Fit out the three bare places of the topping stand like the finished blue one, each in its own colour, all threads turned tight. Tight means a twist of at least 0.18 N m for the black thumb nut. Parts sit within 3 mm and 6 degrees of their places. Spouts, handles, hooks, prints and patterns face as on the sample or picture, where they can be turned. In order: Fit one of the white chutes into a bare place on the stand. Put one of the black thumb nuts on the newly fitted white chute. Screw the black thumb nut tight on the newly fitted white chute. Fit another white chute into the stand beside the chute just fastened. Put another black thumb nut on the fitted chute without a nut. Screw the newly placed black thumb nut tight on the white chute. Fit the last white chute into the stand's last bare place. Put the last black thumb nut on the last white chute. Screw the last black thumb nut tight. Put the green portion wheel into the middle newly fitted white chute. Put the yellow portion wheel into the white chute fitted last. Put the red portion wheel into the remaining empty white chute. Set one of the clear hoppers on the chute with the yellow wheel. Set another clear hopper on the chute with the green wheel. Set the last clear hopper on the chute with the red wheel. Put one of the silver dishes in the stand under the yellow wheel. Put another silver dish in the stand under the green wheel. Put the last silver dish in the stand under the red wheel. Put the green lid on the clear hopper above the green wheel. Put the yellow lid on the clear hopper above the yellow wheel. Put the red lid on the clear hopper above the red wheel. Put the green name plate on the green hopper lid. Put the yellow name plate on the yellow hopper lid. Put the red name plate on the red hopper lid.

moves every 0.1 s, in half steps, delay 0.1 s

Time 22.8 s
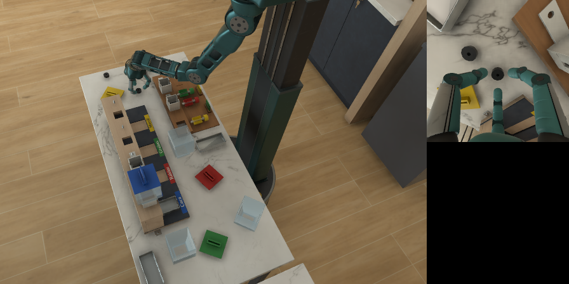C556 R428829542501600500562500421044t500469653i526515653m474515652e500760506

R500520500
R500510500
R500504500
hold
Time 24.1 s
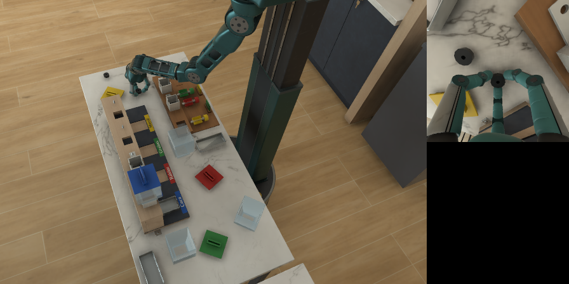C556 R428833542500600500562500421025t500481653i518510653m480511652e499759506

Rt500501499i499500499m504497500
Rt500505498i494497498m505497498
Rt500509496i489494495m510494495
Ri489493495
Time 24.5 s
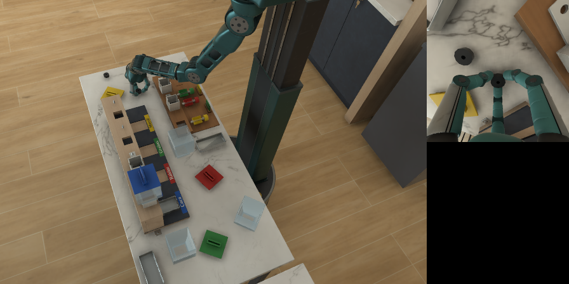C556 R428833542500600500562500421022t500482653i517510653m482510653e499759506

hold
hold
R500494500
R500482500e502484500
R500468500e502466500
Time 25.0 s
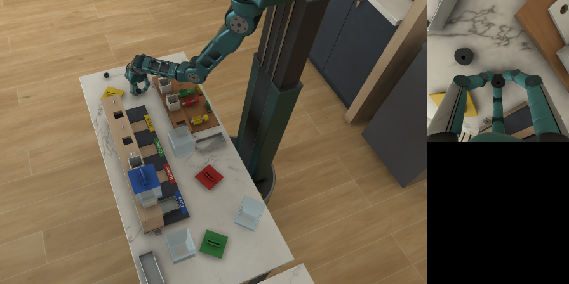C556 R428832542500600500562500421022t500482653i517510653m482510653e500758506

R500454500e502458500
R500448500e504460498
R500452500e504462500
R500460500e502460500
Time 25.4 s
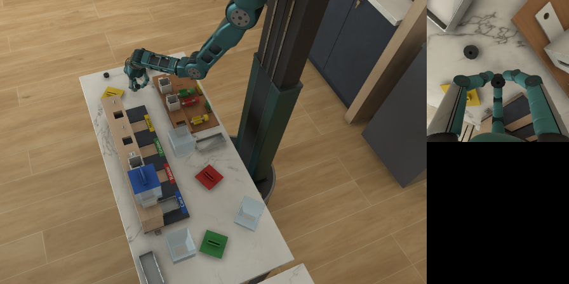C556 R428822542500600500562500421022t500482653i517510653m482510653e500750506

R502464498e500460500
R500464500e500458500
R500468500e498458500
R500482500e498468502
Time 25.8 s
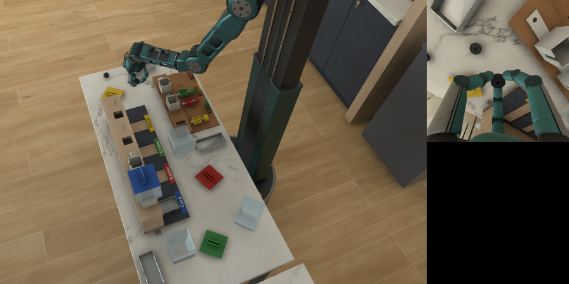C556 R428814542500600500562500421022t500482653i517510653m482510653e500741506

hold
hold
hold
hold
